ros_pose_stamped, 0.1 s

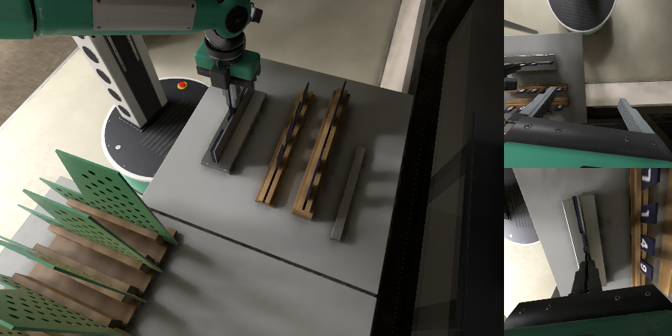R 514 -131 102, -1 1 -100, 98 21 -1, 3. L 481 138 318, 0 0 -100, 0 100 0, 110. Camera 808 -467 593, -30 39 -87, 83 56 -3
right_pose: {position: {x: 0.5139, y: -0.1310, z: 0.1017}, orientation: {x: -0.627, y: -0.779, z: 0.000, w: 0.005}}
right_gripper: {position: 0.0029}
left_pose: {position: {x: 0.4814, y: 0.1381, z: 0.3181}, orientation: {x: 0.000, y: -1.000, z: 0.000, w: 0.001}}
left_gripper: {position: 0.1100}

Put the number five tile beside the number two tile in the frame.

right_pose: {position: {x: 0.5141, y: -0.1311, z: 0.0848}, orientation: {x: -0.628, y: -0.778, z: 0.000, w: 0.005}}
right_gripper: {position: 0.0000}
left_pose: {position: {x: 0.4815, y: 0.1383, z: 0.3181}, orientation: {x: 0.000, y: -1.000, z: 0.000, w: 0.001}}
